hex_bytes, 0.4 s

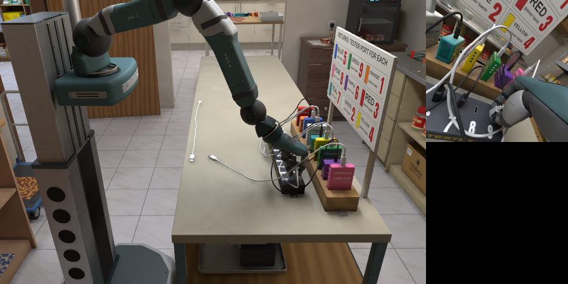R 249 581 935, 13 99 4, 92 -11 -38, 1, tips 6 35 124, 16 57 127, 6 45 63. Base. Camera 639, -1 45 89, 100 1 0

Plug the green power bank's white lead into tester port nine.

80B8017ED800800800CD57FD66D8527BD9C285C8017FB856800800800
